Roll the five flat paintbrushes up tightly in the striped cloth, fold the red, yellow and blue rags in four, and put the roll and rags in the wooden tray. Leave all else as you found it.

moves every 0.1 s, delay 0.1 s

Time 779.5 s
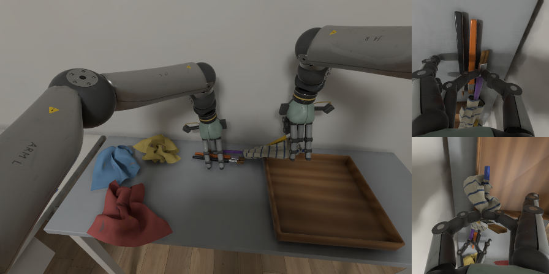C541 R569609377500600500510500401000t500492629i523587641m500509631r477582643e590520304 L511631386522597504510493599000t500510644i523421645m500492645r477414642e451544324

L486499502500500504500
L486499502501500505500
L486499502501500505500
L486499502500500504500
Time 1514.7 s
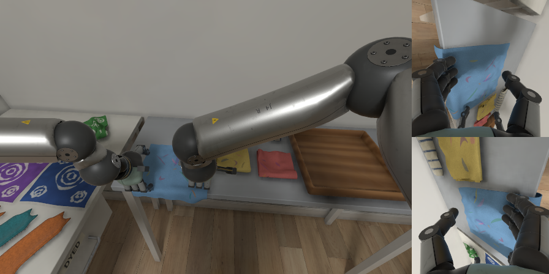C541 R498624358499576565490565424086t500448645i523556646m500551647r477551647e560528312 L453624356509576564502435576085t500552645i523446646m500449647r477446646e379540292

R499496476503500501500i500494500e484484493 L496495484503500498500
R500499474502501500500e480486493 L496499483r500502501
R500502474502501500500e478491494 L496502483502499500500
R499507476502500500500e474492493 L497505482502499500500i500501500
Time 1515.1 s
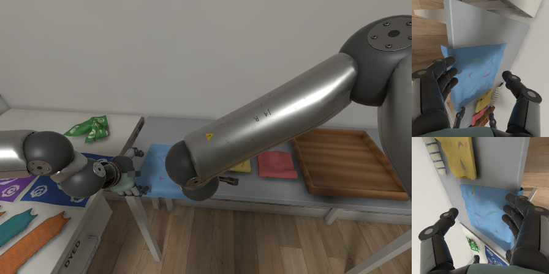C541 R497622349498572569488568428086t500448645i523553646m500551647r477551647e555522310 L450621351512573568499432573085t500552645i523448646m500449647r477448646e372543284

R499511480503500500500e472497494 L498510483502500500500
R500514484e476506497 L499514487503500500500e491520487
R500514489502500499500 L499514490e492521488
R501511493 L500510493501500500500e495514490
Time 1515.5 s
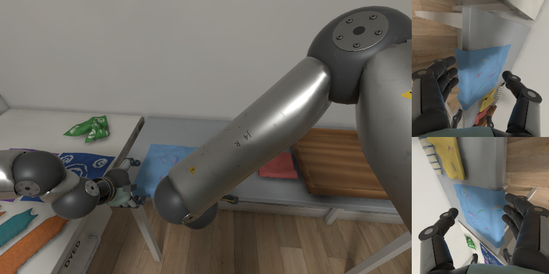C541 R497626341498570572488571431086t500447645i523552646m500551647r477551647e544521308 L449626344512570570499429571086t500552645i523448646m500449647r477449647e369548280

R501506496 L500504496e496506493
L501501498501500500500e498503497
hold
hold
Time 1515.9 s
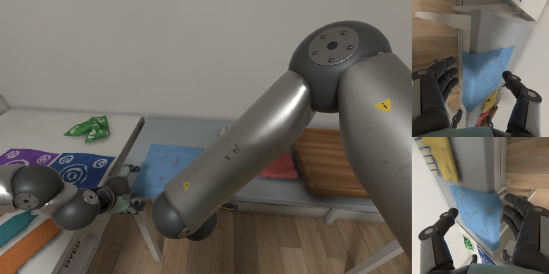C541 R497630339498569572489572431086t500447645i523552646m500551647r477551647e541523308 L448629342511569571499429570086t500552645i523448646m500449647r477449647e368552277

hold
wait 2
L502498499
hold
hold
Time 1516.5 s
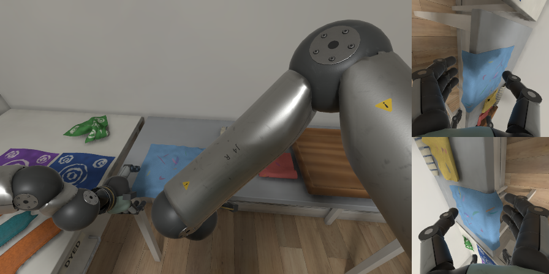C541 R497629339498569572489572431086t500447645i523552646m500551647r477551647e541523308 L448629342511569571499428570086t500552645i523448646m500449647r477449647e368552277

hold
R500502499t500499500m500501500r500501500 L501501499t500501500m500499500r500499500
R500504499500501500500 L501504499
R500508499 L500509499
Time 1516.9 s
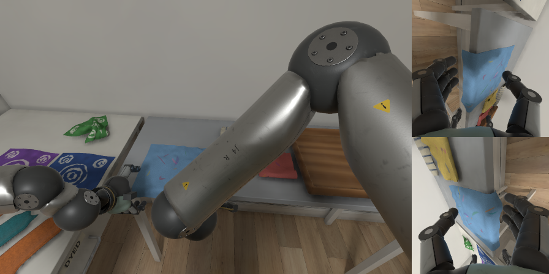C541 R497630339498569572489572431087t500447645i523552646m500551647r477551647e541524308 L449629342511569571499428570086t500553645i523448646m500449647r477449647e368552277

R501512499 L500512499
R501516501 L500516501
R501518503 L501517503
R501517506500501500500 L501517506
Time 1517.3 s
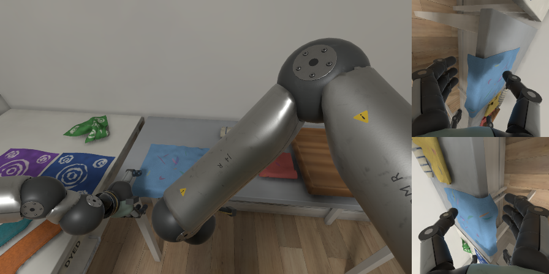C541 R497636339499569572488572431087t500447645i523552646m500551647r477551647e539528309 L448636343511569571499429570087t500553645i523448646m500448647r477449647e367556277

R502515509e505518507 L502515509e501512503
R502509513500500500500e515517509 L502509514e503508507
R503504517e518511507 L503503517e505501510
R503501517e514505504 L503499517e506498510
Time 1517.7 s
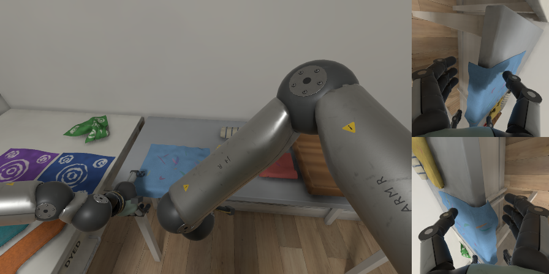C541 R497642345500569572488572431087t500447645i523552646m500551647r477551647e541535311 L449641348511569571499428570087t500553645i523448646m500448647r477449647e369560278

R503500514e515507505 L502499515e505499510
R502499509e514509505 L502499510e504500508
R501499505e511508504 L501499505e503498505
R501499502e506505502 L501499502
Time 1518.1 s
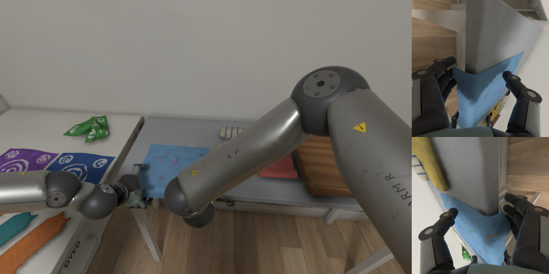C541 R498642350500569572488572431087t500447645i523552646m500551647r477551647e547538313 L449642354511569571499428570087t500553645i523448646m500448647r477449647e371559282

Re502503501 L501499500
hold
hold
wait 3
R500497498 L501497498
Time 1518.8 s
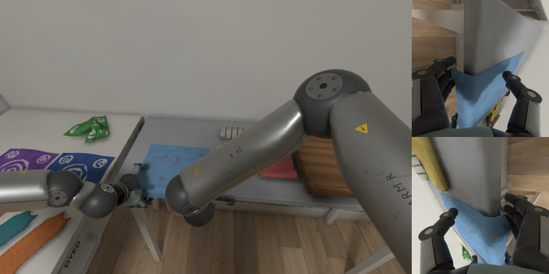C541 R498642351500569572488572431087t500447645i523552646m500551647r477551647e548539314 L449642355511569571499428570087t500553645i523448646m500448647r477449647e371559283

R500494497 L500494497
R500489495 L500489495
R500485492500499500500 L500485493
R500482490 L499482491
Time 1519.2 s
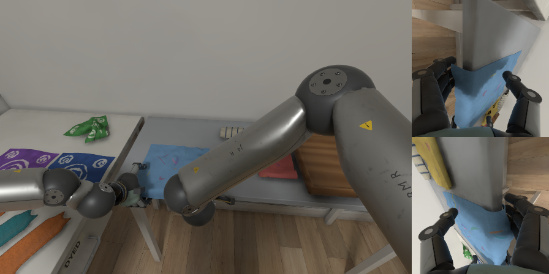C541 R498639349499569572488572431087t500447645i523552646m500551647r477551647e548537314 L449639353511569571499428570087t500553645i523448646m500448647r477449647e370558282

R500480490 L499480489
R499481490e493481493 L500481490
R500484492e490476491 L500484492
R500488494e492484493 L500489494
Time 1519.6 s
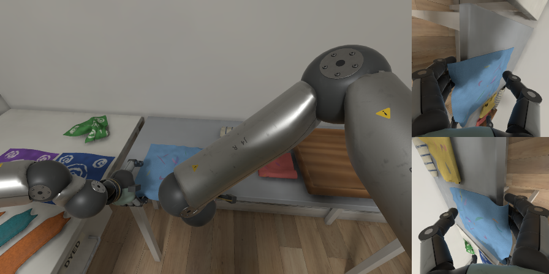C541 R497631346499569572489572431088t500447645i523552646m500552647r477552647e548530312 L448631349512569571499428570087t500553645i523448646m500448647r477449647e369555279

R500493496 L501492496
R501497498
R501498499
hold
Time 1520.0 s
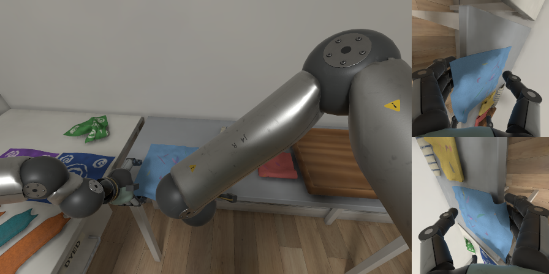C541 R497629345499569572489572431088t500447645i523552646m500552647r477552647e546526310 L448628348511569571499428570087t500553645i523448646m500448647r477449647e369554279

hold
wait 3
R501500498t500504500i500496500m500496500r500497500 L501499498t500497500i500504501m500502500r500503500
R501501498t500505500i500494500m500495500r500496500 L501500498t500495500i500506501m500504500r500505500
R500501497i500494500m500495500r500495500 L501501497i500505500
